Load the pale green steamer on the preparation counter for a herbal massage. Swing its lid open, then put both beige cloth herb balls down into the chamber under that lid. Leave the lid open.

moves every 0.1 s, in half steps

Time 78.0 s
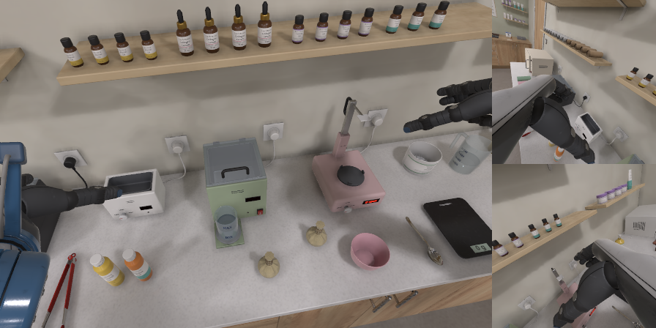C547 R595590371450563559575499566136t521485675i530648677m506649678r482650673l460647646e693607274 L415588319509564576599502487136t521515675i530352677m506351678r482350673l460353646e406621188

R501498496 L501498496
hold
Ri501500500m501500500r500485502l500497502
R503498499i503500500m502500500r501441491l502469509
Rm503500500r502416458l509424494
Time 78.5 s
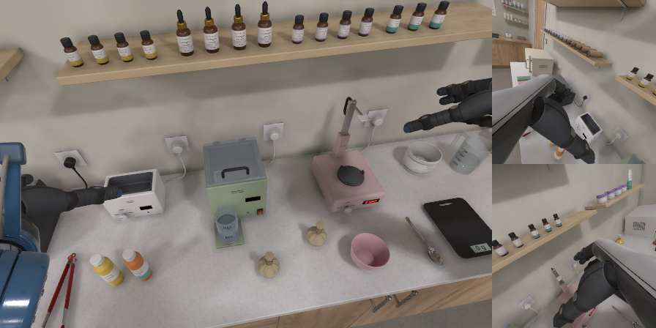C547 R595590371450563559575499566136t521485675i532648677m507649678r483608670l461627654e693607274 L415588319509564576599502487136t521515675i530352677m506351678r482350673l460353646e406621188

Ri503501500r503429424l511414454 L503498499
Rr501467433l506445432
Rr501494465l502484452
Rl499502479
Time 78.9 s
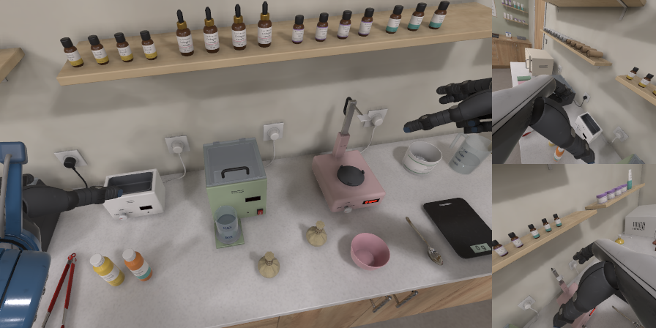C547 R595590371450563559575499566136t521484675i534648677m509649678r485556596l469554590e693607274 L415588319509564576599502487136t521515675i530352677m506351678r482350673l460353646e406621188

Ri500499500r501501498l501501494
R492506499502498501500t500504501i500496501m500496500l501501495 L509504505501504504500t500497501i500503501m500504500r500504500l500503501
R475520500501492503500t500507502i500494501m500493500 L519514519499510508500t500493501i500507501m500507500r500507500l500505503
R456538505501486504500t500510501i500494499m500490500 L533528534500516513500t500490501i500510501m500510500r500510500l500507504
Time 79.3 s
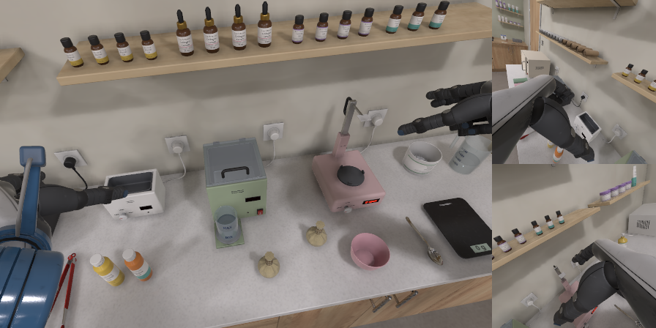C547 R591594372447563557573499569130t521489677i533638680m509644678r486557594l470555585e692608274 L418590322510565575598506482132t521510677i530357678m506356678r482355673l460356648e405621188

R441550508503482505500t500510500i500496498m500489500e482526492 L546540546500522519500t500489500i500510500m500511500r500510500e499498504
R430560509503480505500t500511500m500489500e480530491 L556546554500526521500t500490500i500510500m500511500r500511500l501506503e496498507
R425562509504478508500t500510500i500496499m500489500e476532490 L560548555501528521500t500490500i500510500m500511500r500511500l501506503e499498510
R425564509504478508500t500510500i500493500m500489500e474532489 L563548552501528523500t500490500i500510500m500511500r500511500l500508503e501504515
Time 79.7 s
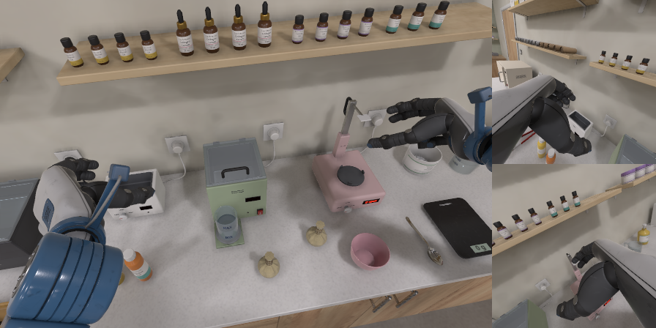C547 R577605374438560550563500578110t522501677i533634678m509631678r486557594l470555585e688614272 L428600333513567573592519466108t522499677i530369678m506369678r482368673l461363651e405620189

R426564508504478508500t500511500i500490500m500489500e473530493 L564548550501528523500t500489500i500510500m500511500r500511500l500509503e504506520
R425562509504478508500t500511500i500490500m500489500 L564546550501528521500t500489500i500511500m500511500r500511500l500507503e505506525
R425562509502476507500t500510500i500490500m500489500 L565546553501528521500t500489500i500511500m500511500r500511500l500508502e505506529
R425564509503476505500t500510500i500489500m500489500 L565546553501528521500t500490500i500511500m500511500r500511500l500509501
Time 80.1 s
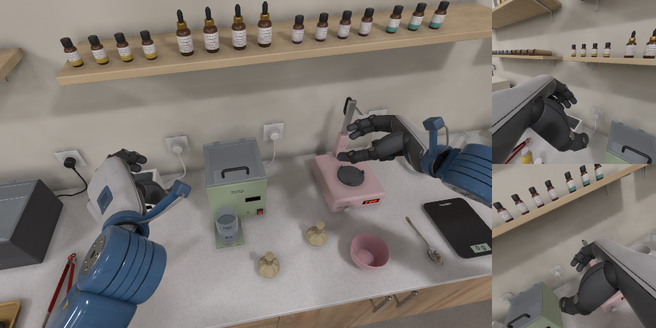C547 R559619376427557539548501587083t522515677i533622678m509617678r486557594l470555585e682620272 L442611344515570569579534448081t522485677i530383678m506383678r482382673l461374655e405621194

R427564512504478508500t500509500i500489500m500489500 L563546552501528521500t500490500i500511500m500511500r500511500l500510500
R425564511504478508500t500509500i500489500m500489500 L564548550501528521500t500490500i500511500m500511500r500511500l500510499
R425562509504478508500t500509500i500489500m500490500e460518514 L566546551501530521500t500491500i500505500m500505500r500505500l500510500
R427560510504478508500t500509500i500489500m500495500 L565546553501528521500t500498500i500504500m500503500r500504500l500505500
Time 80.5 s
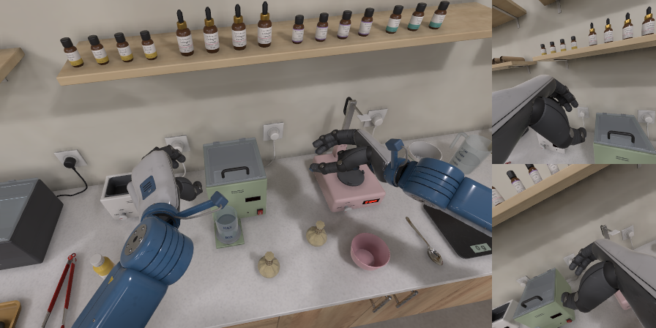C547 R539635379418552525530501595055t522527677i533606678m509602678r486557594l470555585e674625273 L457623358517574565556547432055t522472677i530396678m506396678r482395673l461389655e407623202

R425562511503478505500t500510500i500490500m500495500 L565546553501528521500t500498500m500501500l500505500e509502551
R427562512503480505500t500503500i500495500m500496500 L565546553501528523500i500503500
R429558511503482505500t500504500i500497500 L563546552501528523500t500492499i500505499m500503499l500503500
R443550507503484505500t500503499i500498499r500500499 L564546550500528521500t500498500i500499500m500501500
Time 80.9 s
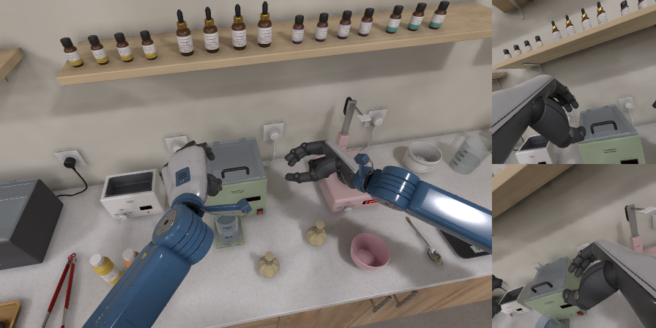C547 R525647381414549514516501599043t522533677i533598678m509598678r486557594l470555585e664627278 L469633368516577562535554423051t522470676i530399678m506397678r482396673l461393655e410623213

R458534505503488505500t500510498i500494499m500496499r500500496l501501497 L560542547500528519500i500498500
R478518503501494503500t499500500i501500500m501500500r500499500l501500500 L553532538501524515500
R494506498500498500500t500504499i500499500m500497499r500500499l500500499 L541522528503516511500m500499500e509494543
Rt500496501i500502501m500502501r500500502l500500502 L525512514502510507500t500501500e505496529
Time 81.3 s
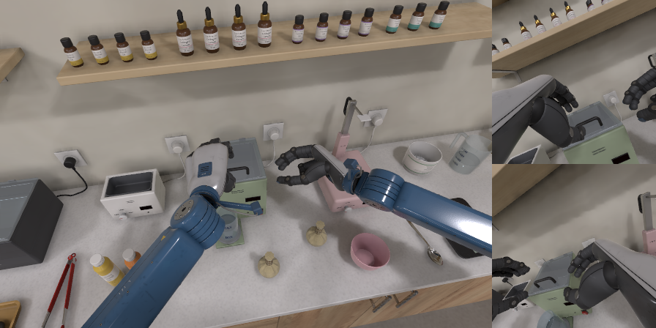C547 R518653381412547509510500599035t521539676i534596678m509596677r486557593l470555584e660627281 L480643378517579559514557419051t521469677i530397678m506397678r482396673l461393655e412622223

Rm500501500l500500501e499494510 L511502504e503498516
Rt500497501
hold
R500498500 L501498498500500500500
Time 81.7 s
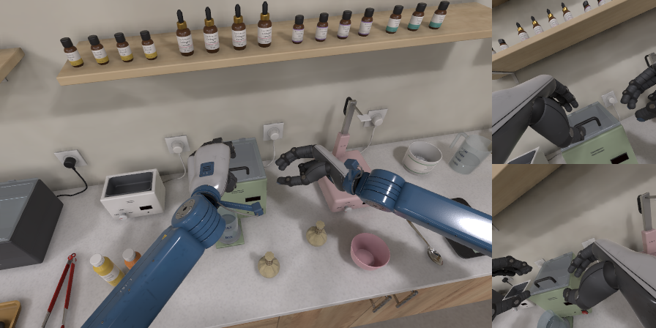C547 R518652381412547509510500599040t521536677i534597678m509597678r486557594l470555585e661627281 L480643378517579559513557419052t521470677i530397678m506397678r482396673l461393655e411622224

hold
hold
R503496497
L503496497
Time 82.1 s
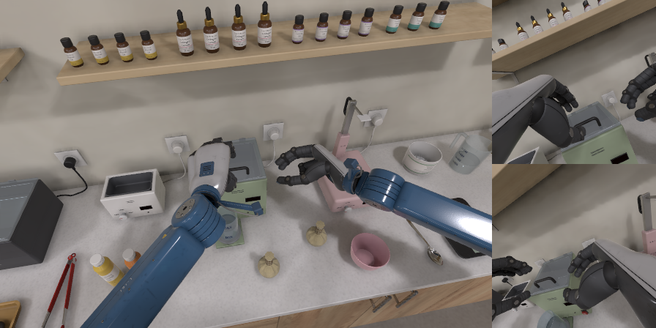C547 R518652381412547509510500599040t521536677i534597678m509597678r486557594l470555585e661627281 L480643378517579559513557419052t521470677i530397678m506397678r482396673l461393655e411622224

hold
hold
L503500499i500501500
L506512508t500496500i500504500m500504500r500504500l500504500
L511524518t500495500i500505500m500505500r500505500l500505500
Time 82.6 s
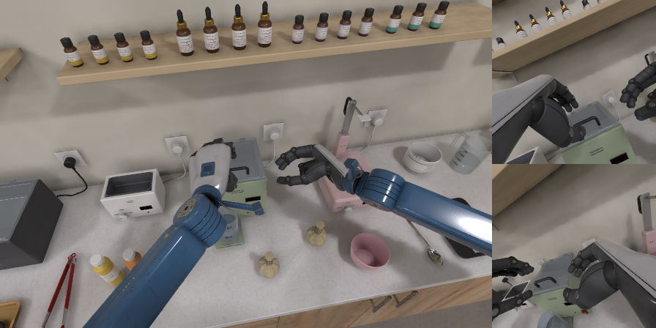C547 R518652381412547509510500599040t521536677i534597678m509597678r486557594l470555585e661627281 L481645379517579559513557419048t521468677i530399678m506399678r482398673l461395655e412622225

L513528523t500495500i500505500r500505500l500505500
L512530523t500496500i500505500m500505500r500505500l500505500
L510526520t500496500i500505500m500505500r500505500l500505500
R501496496 L510522516t500496500i500505500m500505500r500505500l500505500
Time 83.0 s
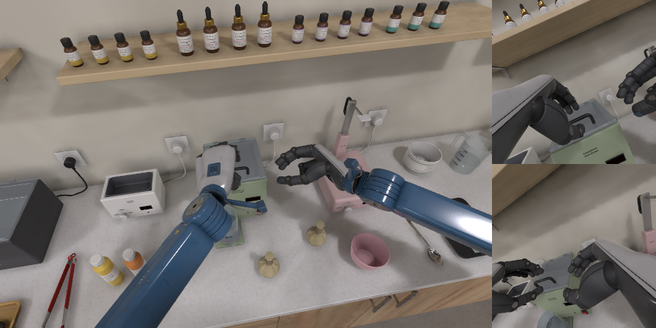C547 R518652382412547509510500599040t521536677i534597678m509597678r486557594l470555585e661627281 L483651385517579558513557419036t522463677i530406678m506405678r482405673l461402655e418626228

L506518513t500496500i500505500m500505500r500505500l500505500
L505516510t500496500i500505500m500505500r500505500l500505500
L504508506t500496500i500506500m500505500r500505500l500505500
Lt500495500i500506500m500505500r500505500l500505500
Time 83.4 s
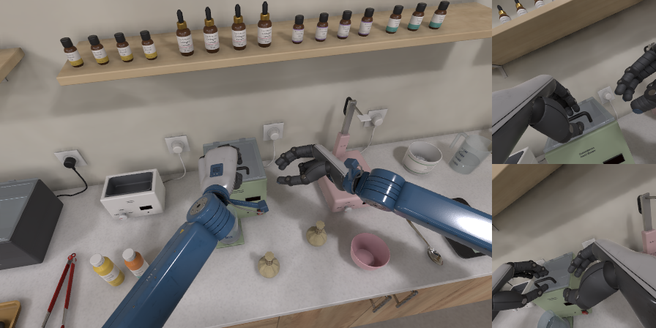C547 R518652381412547509510500599040t521536677i534597678m509597678r486557594l470555585e661627281 L484654387517579559513557419025t522458677i530412678m506411678r482411673l460408655e421628230

Lt500496500i500506500m500505500r500505500l500505500
Lt499496500i500506500m500505500r500505500l500505500
Lt499495500i500506500m500505500r500505500l501505500
Lt500495500i500506500m500505500r500505500l501505500
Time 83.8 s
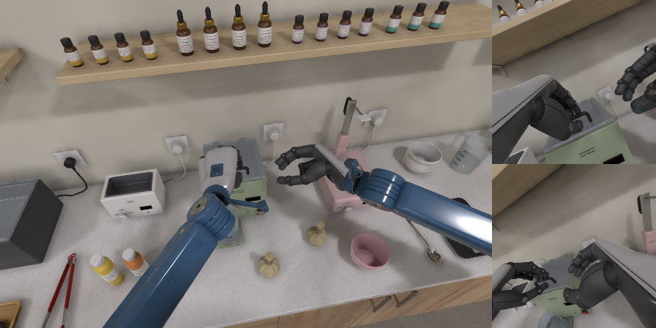C547 R518652381412547509510500599040t521536677i534597678m509597678r486557594l470555585e661627281 L484654387517579559513557419012t521452677i530420678m506417678r482418673l461415655e421628230

Lt500495500i500506500m500505500r500505500l500505500
Lt500495500i500502499m500505500r500505500l500505500
Lt500495500i500501499m500505500r500505500l500505500
Lt500500499m500505500r500505500l500505500
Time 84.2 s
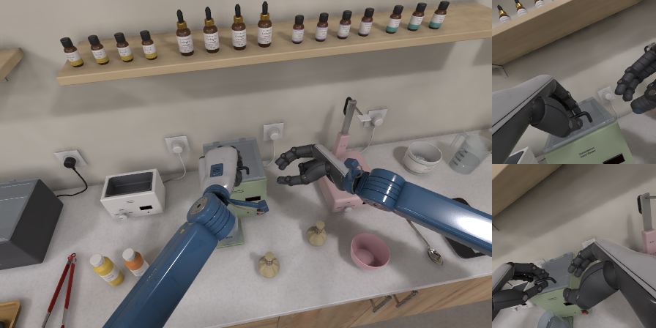C547 R518652381412547509510500599040t521536677i534597678m509597678r486557594l470555585e661627281 L484654387517579559513557419005t521448677i530420678m506423678r482424673l461421655e421628230

Lt500496499i500506499m500500499r500505500l500505500
Lt501490497i500509498m500501498r500502499
L501494496t502484496i499511497m500502498r500502499
L500480500496500499500t502484495i499510496r500502499
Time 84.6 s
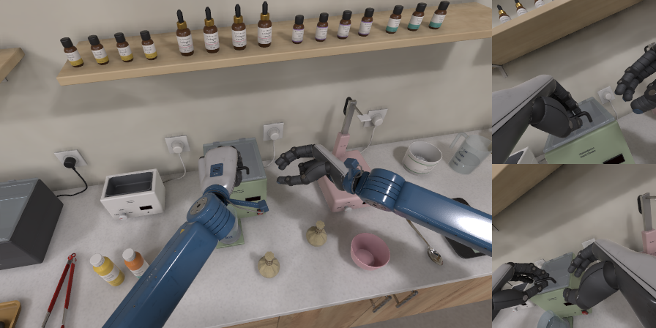C547 R518652381412547509510500599040t521536677i534597678m509597678r486557594l470555585e661627281 L484654387517579558513557419003t521447677i530422679m506423678r482425673l461425655e421628230

L500462506490500499500i499511496m500504499l500501500
L498446514486500498500e471448556
L498442520484500499500l500501500e474442561
L496440524484500499500t501485495i499511496e479442565
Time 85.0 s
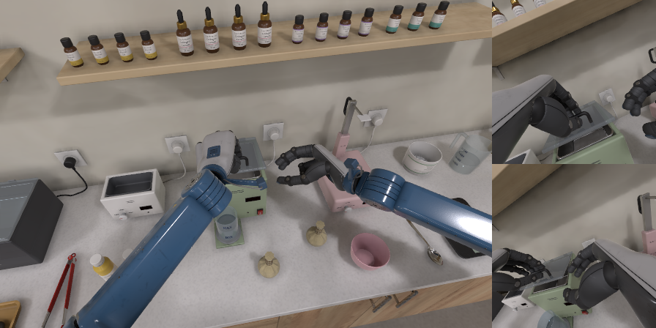C547 R518652381412547509510500599040t521536677i534597678m509597678r486557594l470555585e661627281 L483644390518585550514548413002t522447676i530422679m506424678r482426673l461426655e416619238

R499498497 L495440528484500499500e486446563
R484498499 L495444530484500497500e494450563
R466496500 L496448532486500498500e499452561
R453496497 L496458526488500498500
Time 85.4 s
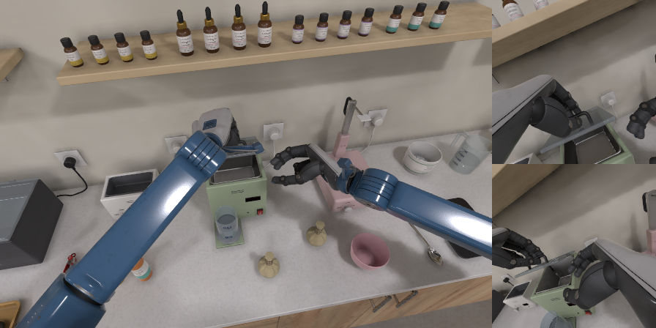C547 R513652382412547509510500599040t521536677i534597678m509597678r486557594l470555585e657628282 L482634397520590540515537408002t521446676i530422679m506424678r482426673l461426655e413608250

R448498498 L496466520490500499500
R446498497 L499480508
R448496498e446506516 L500488500
R454496498 Li499512496r501503499
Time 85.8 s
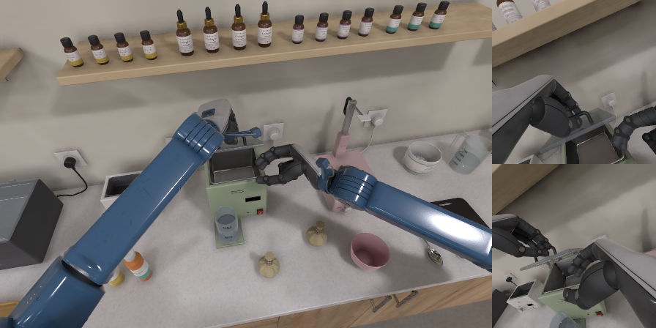C547 R501652382412547509510500599040t521536677i534597678m509597678r486557594l470555585e647630284 L482632400520591536515534407002t522446676i530422679m506424678r482426673l461426655e413604255

R465498497 L502494494
R480496496
R497496497
hold
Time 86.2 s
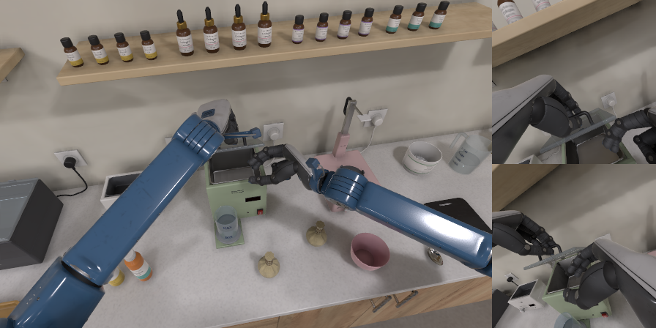C547 R497652382412547509510500599040t521536677i534597678m509597678r486557594l470555585e642631285 L482632399521591536515534407002t522446676i530422679m506424678r482426673l461426655e413605255

hold
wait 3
R504496495
hold
R504498495
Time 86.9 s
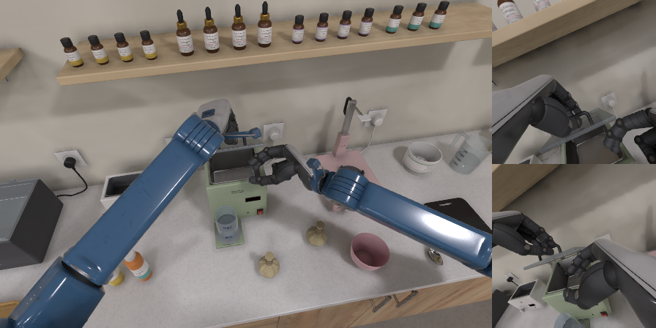C547 R498652382412547509510500599040t521536677i534597678m509597678r486557594l470555585e642632284 L482632399520591536515534407002t522446676i530422679m506424678r482426673l461426655e413605255

hold
hold
L503496497
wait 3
Lt500492498i499508498m500502499r500502499
Lt500499500i500501500m500501500r500501500
Lt500501500i500499500m500499500r500499500l500499500
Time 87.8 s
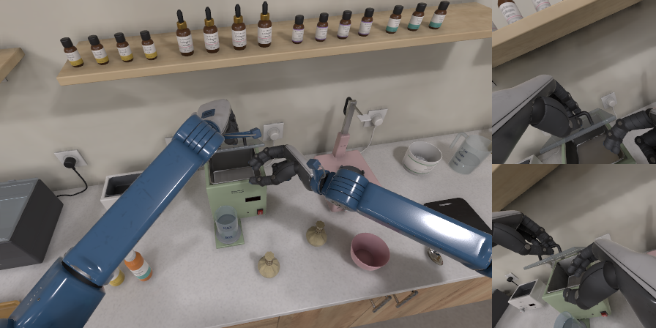C547 R498652382412547509510500599040t521536677i534597678m509597678r486557594l470555585e642632284 L482632400521591537515534407003t521447677i530422679m506424678r482426673l461426655e414605255

hold
Lt500500499i500499499m500499499r500499500l500498500
Lt500501500i500499500m500499500r500499500l500498500
Lt500504500i500496500m500495500r500495500l500495500
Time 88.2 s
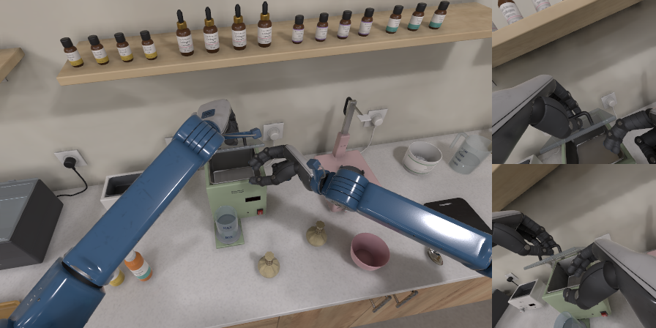C547 R498652382412547509510500599040t521536677i534597678m509597678r486557594l470555585e642632284 L482632399520591537515534407007t521449676i530420679m506422678r482425673l461424655e414605255

Lt500508500i500491499m500490500r500489499l500493500
Lt500512499i500489499m500488500r500486500l500489500
Lt500511499i500493499m500492500r500489500
Lr500494500l500490500
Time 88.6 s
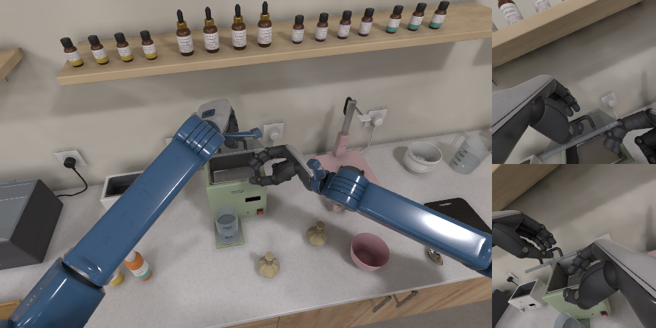C547 R498652382412547509510500599040t521536677i534597678m509597678r486557594l470555585e642632284 L482632399520591537515534407027t521459676i530410678m506412678r482412673l461415655e414605255

Lt500501500l500493500
Ri500501500 L500490494t500496501
L495472484t500494501l500498500
L488456467503498499500
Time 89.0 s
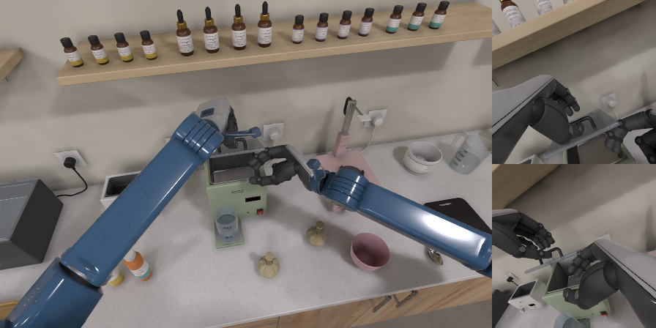C547 R498652382412547509510500599040t521536677i533597678m509597678r486557594l470555585e642632284 L481629398520591537515534407029t521460677i530410678m506410678r482409673l461407655e412604254

L481454441503496497500
L473464420504494495500
Ri501501499 L464474409506492494500e454496426
R500490500 L453488411507490492500e451494417
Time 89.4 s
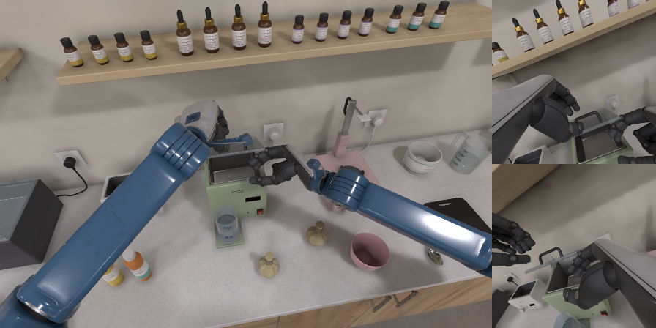C547 R498652382412547509510500599040t521536677i533597678m509597678r486557594l470555585e642632284 L475621383521588542521538410026t521457677i530410678m506410678r482409673l461407655e403603241

R499476510501502498500 L436496425505490491500e452486415
R495460522499506496500 L421500439504492493500e452476415
R491444533501508492500 L410500452504494493500e454468420
R490438543499510489500i500500501 L407504457504494493500e458462423
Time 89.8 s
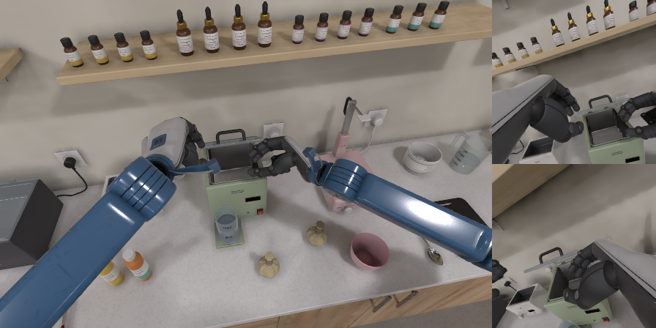C547 R497647385413548511513500599040t521536677i534598677m509597678r486557594l470555585e639629288 L461621371523585547528540413026t521457677i530410678m506410678r482409673l461407655e392598221

R489436553499512489500 L406502459504492495500e463460427
R488442557499512489500i500499501 L406502459504492495500e466456430
R488450561499512489500 L407502457504492495500e469452433
R486456563499512491500i500499500 L409500458506492496500e472450436
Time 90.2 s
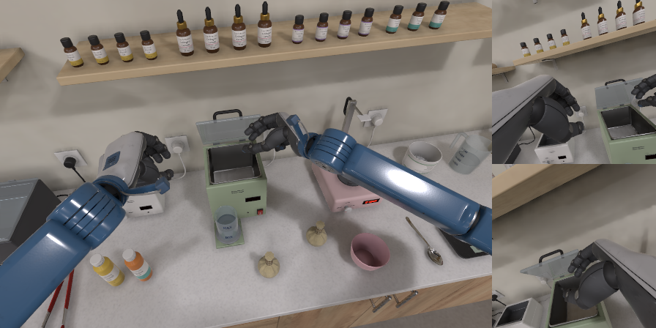C547 R494635398418555518522500598040t521536677i534597678m509597678r486557594l470555585e630622298 L440622363525582551535542416026t521457677i530410678m506410678r482409673l461407655e384588204

R488466561499512491500 L414500460506492496500
R491478554499510491500 L425502465504494495500
R494484544498508493500 L442500473503496497500
R495490536499508496500 L464500482501496498500
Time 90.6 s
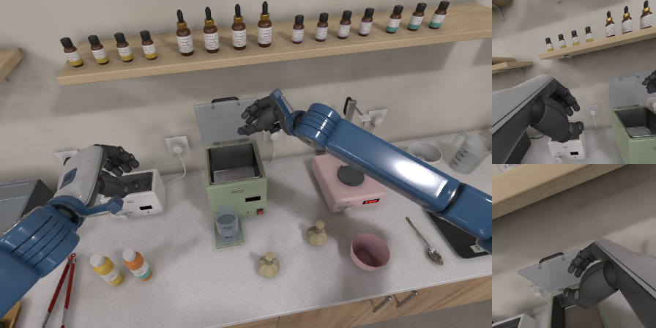C547 R491629412424561523529500596039t521536677i534596678m509597678r486557594l470555585e621615305 L421622355525579556541544420026t521457677i530410678m506410678r482409673l461406655e380577191

R496492532499508496500e460474519 L487498489
R498494533500508494500i500501500e462472521 L499498496
R496494530499506496500e460474519
R495498522499506496500
